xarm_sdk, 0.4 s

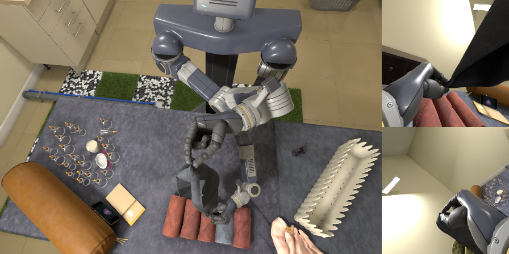R 556 -19 729, 97 -26 -3, -26 -97 0, 0, tips 15 41 123, 16 56 125, 7 45 63, -10 43 56, -22 42 51. L 655 21 152, 24 -93 -27, -89 -9 -46, 0, tips 12 -44 124, 21 -49 125, 6 -43 69, -10 -40 61, -21 -39 55. Camera 653 18 1135, -38 -13 -92, -16 99 -7
right.set_servo_cartesian([555.6, -19.3, 728.7, 174.3, -88.2, -9.2])
right.set_gripper_position(0)
right.move_thumb(15.2, 40.8, 123.2)
right.move_index(16.5, 55.6, 124.5)
right.move_middle(6.5, 45.0, 62.6)
right.move_ring(-9.8, 43.2, 56.0)
right.move_little(-22.0, 41.5, 51.2)
left.set_servo_cartesian([655.1, 21.1, 152.5, -121.0, -57.9, -138.8])
left.set_gripper_position(0)
left.move_thumb(12.1, -44.3, 123.6)
left.move_index(20.9, -49.3, 125.2)
left.move_middle(6.3, -43.4, 68.9)
left.move_ring(-9.7, -39.8, 60.9)
left.move_little(-20.9, -39.3, 55.0)

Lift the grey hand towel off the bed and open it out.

right.set_servo_cartesian([555.6, -19.2, 728.9, 173.7, -88.2, -8.7])
right.move_thumb(16.2, 51.4, 119.4)
right.move_index(18.2, 44.6, 120.4)
right.move_middle(6.5, 44.9, 63.2)
right.move_ring(-9.9, 43.3, 55.7)
right.move_little(-21.7, 41.5, 51.2)
left.move_thumb(16.3, -57.5, 118.6)
left.move_index(19.4, -35.5, 118.9)
left.move_middle(6.3, -43.5, 64.1)
left.move_ring(-9.6, -40.8, 57.3)
left.move_little(-21.1, -40.3, 52.0)
